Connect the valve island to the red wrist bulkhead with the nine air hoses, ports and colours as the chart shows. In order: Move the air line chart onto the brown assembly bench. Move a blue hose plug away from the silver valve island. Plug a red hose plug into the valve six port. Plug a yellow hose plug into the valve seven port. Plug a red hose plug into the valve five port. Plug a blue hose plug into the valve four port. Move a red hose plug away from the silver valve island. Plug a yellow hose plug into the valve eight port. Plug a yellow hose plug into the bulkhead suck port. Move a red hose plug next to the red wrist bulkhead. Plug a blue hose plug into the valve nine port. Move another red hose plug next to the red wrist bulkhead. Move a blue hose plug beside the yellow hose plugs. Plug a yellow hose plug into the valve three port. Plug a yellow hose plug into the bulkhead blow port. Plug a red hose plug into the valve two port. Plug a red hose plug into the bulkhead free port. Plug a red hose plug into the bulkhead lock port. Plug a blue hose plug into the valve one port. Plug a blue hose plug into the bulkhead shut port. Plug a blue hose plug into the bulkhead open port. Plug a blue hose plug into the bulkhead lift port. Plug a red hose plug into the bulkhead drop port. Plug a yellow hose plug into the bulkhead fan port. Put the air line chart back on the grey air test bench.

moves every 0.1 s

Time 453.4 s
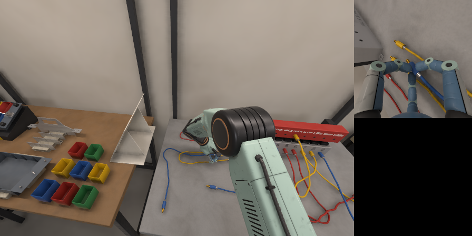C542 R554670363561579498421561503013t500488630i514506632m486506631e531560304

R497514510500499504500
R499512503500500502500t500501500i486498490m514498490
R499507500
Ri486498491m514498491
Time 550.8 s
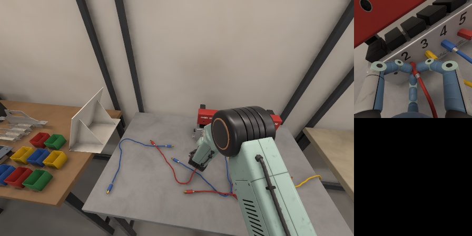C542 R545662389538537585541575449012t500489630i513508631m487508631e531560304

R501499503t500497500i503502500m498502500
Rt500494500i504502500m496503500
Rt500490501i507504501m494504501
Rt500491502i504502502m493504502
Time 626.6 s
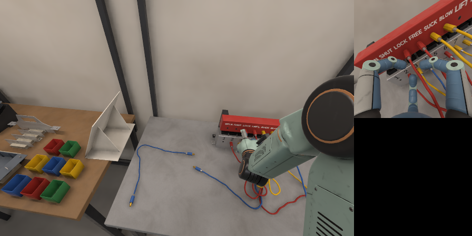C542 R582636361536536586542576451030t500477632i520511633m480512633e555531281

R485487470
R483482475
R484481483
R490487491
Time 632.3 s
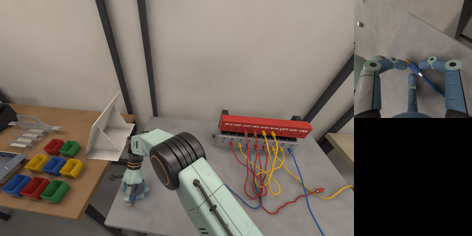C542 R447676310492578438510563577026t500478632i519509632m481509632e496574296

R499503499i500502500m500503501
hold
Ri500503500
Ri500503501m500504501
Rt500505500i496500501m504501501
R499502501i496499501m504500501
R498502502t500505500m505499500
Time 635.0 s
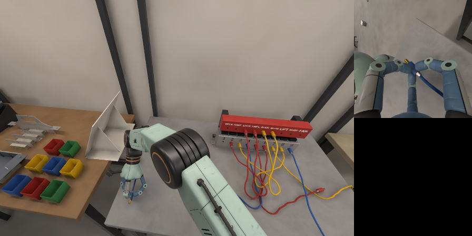C542 R448665310494576435507565576011t500490627i514505632m486506631e498569294

R520464502497484501500t500503500
R525467505499479502500t500501501i485495488m516494488
R529476506502475504500t500500502i485496489m515495489
R532482506503472504500t500499503i486497490m514496490
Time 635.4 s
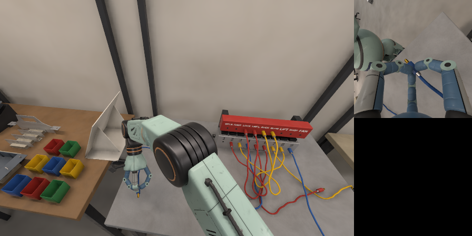C542 R459652311510576436482565574010t500491627i513505632m485505632e500562292

R534484506502472503500m514497490
R534486506500472502500t500498503i487498491m513497491
R535488507500472501500m513498491
R536488508499472500500i488499491
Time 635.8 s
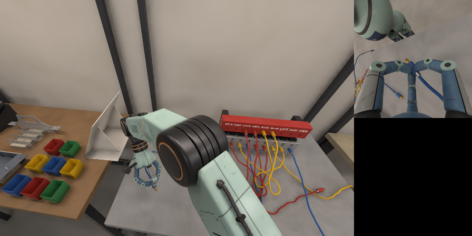C542 R473646314529578444453562563011t500489629i513505632m485505632e503555289

R536487509498471499500t500499502
R537489510497471498500i488500492m512499492
R537491511497472499500t500499501i488499492
R536494512497472500500
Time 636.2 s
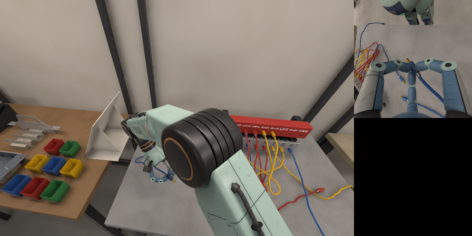C542 R492641319551576461430564532013t500488630i513506632m485506632e506548286

R535497513496471500500m513498491
R535500514496471499500
R534502515496472499500t500501500m514498491
R534503515495472498500i487497491
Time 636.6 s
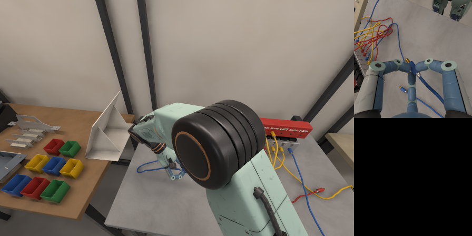C542 R508640325564574480424565497013t500487631i513507632m485505632e511542283

R534505515495473497500m515498490
R535507517496472495500
R536509518497472494500
R536510519498472493500
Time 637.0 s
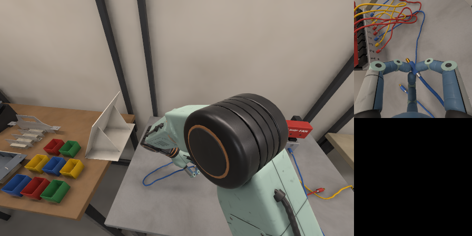C542 R522643332571570500434567467013t500487631i513507632m485505632e515539281

R534511521499473492500m514499491
R532513522499473492500
R529514521498473493500m515499490
R526513519496473494500
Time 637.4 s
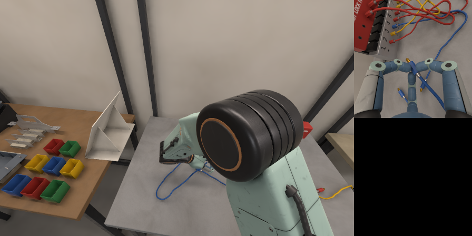C542 R537648342573562528461572443013t500487631i513507632m485506632e520538283

R524512518495473493500m514499491
R522511517495473492500i488497491
R522508517496473492500
R522505520498474491500i487497491m515499491
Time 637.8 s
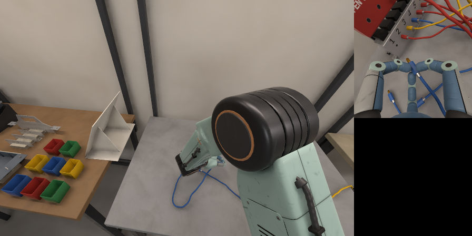C542 R547652351564557551495569428013t500488631i513507631m485506631e526538286

R522505523501475491500i487496491m515499490
R522512520501477493500
R522520515500481495500
R520524516500488498500
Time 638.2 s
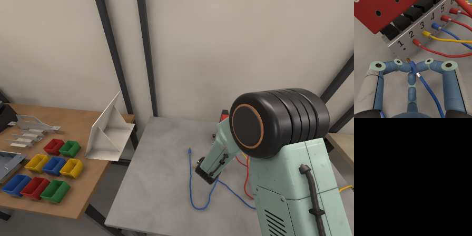C542 R557657361548551572531567432013t500488631i513507631m485505631e535542292

R517521519500495500500
R511515518m515500490
R506509515
R502504508
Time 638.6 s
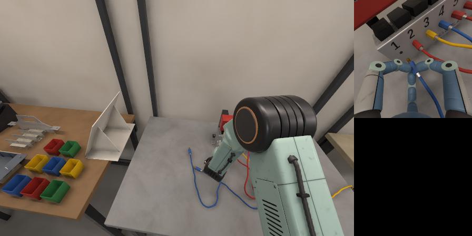C542 R562664368545551574534567434013t500488631i513507631m485505631e540549298

R501501502
R500500500
Rm516500490
hold
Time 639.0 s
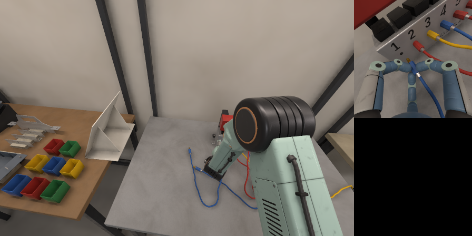C542 R563664369545551574534567434013t500488631i513507631m486506631e540549299

hold
R499497504t500500501
R499495507
R499494508
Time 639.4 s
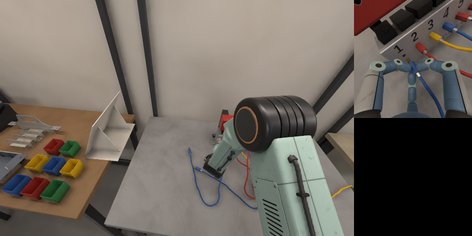C542 R562663371545551574534567434013t500487631i514507632m486506631e540549298

R499495507m515501490
R499498506m515501491
R500502505i487496491
R501504504
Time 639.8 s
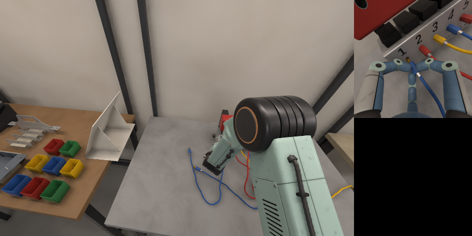C542 R562662374545551574534567434013t500487631i514507632m486506631e540549298

R501504503
R500503502i487496491m514500492
R500501502
R500500503
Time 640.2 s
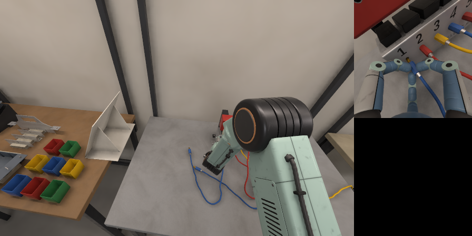C542 R562664375545551574534567434013t500487632i514507632m486506631e540550299

R500500503t500499500
R500500502
hold
Rt500505496i490494493m510496493
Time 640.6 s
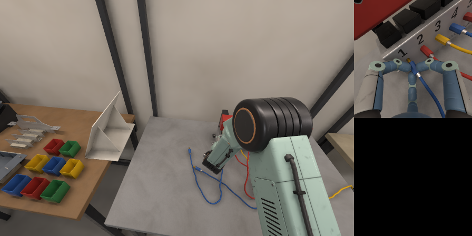C542 R563664375545551574534567434014t500486631i514508631m486506631e540551300

Rt500506495i489494492m511495492
Ri488493492
Rt500504498i488493491m513495491
Rt500503499i487493490
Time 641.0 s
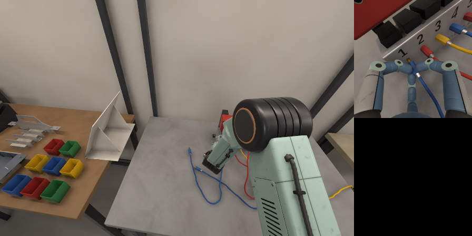C542 R563664375545551574534567434011t500489628i513507631m486505631e540551300

Rt500504499i484491488m517494488
R500500501t500507496i480489483m521492483
R501500502t500508496i480489482
R501498502504497499500
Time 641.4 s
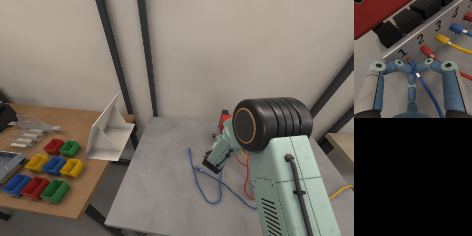C542 R563663376544550574534567434011t500490628i513508632m485505631e540551300

R501497501508495499500t500507497m521493483
R501497501509494499500t500505498
R501496501509494499500i481489483m521494483
R501497502506497499500t500504498i482490484m520495484
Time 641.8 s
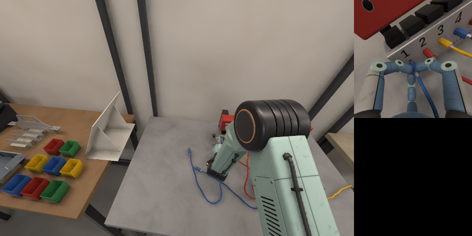C542 R562662376538540583540574446011t500490629i513507632m485505631e542553301

R501499505503499500500t500504498m520495485
R501500506t500503499i482492485m519496486
R502500507
hold
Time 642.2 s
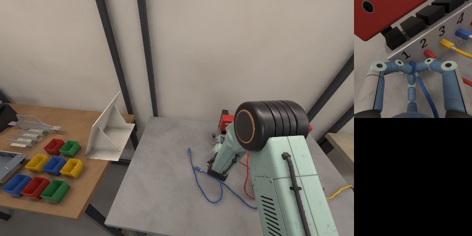C542 R563662377538539584540575447011t500490629i513507632m485505631e542554302

Ri483492485
Rt500502500m520496486
Ri482492485
Rm520496485
hold
Rt500501500i486494489m516497489
Ri495498497m506499497
Rt500499500i501500500m499500500
